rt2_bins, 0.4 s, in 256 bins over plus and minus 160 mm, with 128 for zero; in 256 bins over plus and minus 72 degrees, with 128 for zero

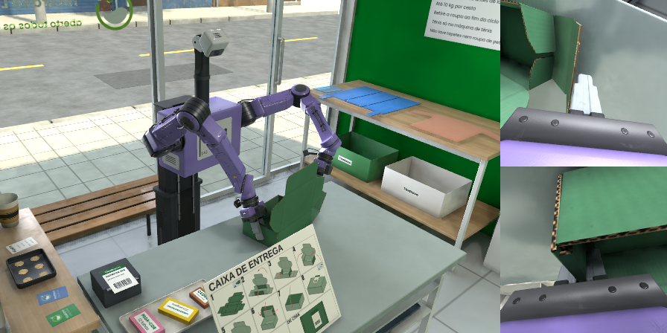R 497 -109 33, 47 2 -88, -4 100 0, 13. L 475 259 89, 2 -47 -89, -4 88 -47, 0. Base. Camera 1353 -1213 1001, -58 69 -44, 75 66 5

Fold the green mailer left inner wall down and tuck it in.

0 128 128 128 128 128 128 255 129 93 144 120 128 128 254 128 128 128
